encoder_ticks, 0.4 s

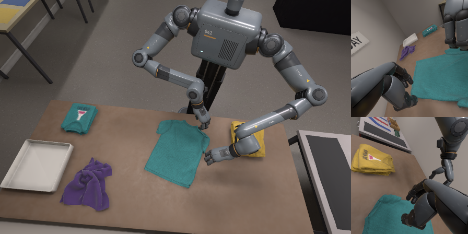R joints 39 40 -74 126 31 -64 31, 378 58 244, -4 -8 -100, 47 88 -9, 36, tips 16 21 123, 26 73 124, 6 73 124, -15 73 121. L joints 37 68 -59 108 80 -35 -14, 550 184 234, 1 -6 -100, -57 82 -5, 30, tips 17 -24 123, 26 -70 125, 6 -70 125, -15 -70 121. Torso joints 870. Base. Camera 877 40 1085, -48 -13 -87, -39 92 7
2488,2500,1203,3479,2398,1321,2396,36,16,21,123,26,73,124,6,73,124,-15,73,121,2474,2824,1379,3277,2956,1646,1884,30,17,-24,123,26,-70,125,6,-70,125,-15,-70,121,870,0,0,2048

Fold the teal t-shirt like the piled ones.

2608,2361,1190,3342,2552,1355,2238,37,16,21,123,26,73,124,6,73,124,-15,74,121,2607,2620,1427,2947,3205,1461,1480,30,17,-23,123,26,-70,125,6,-70,125,-15,-70,121,870,0,0,2048
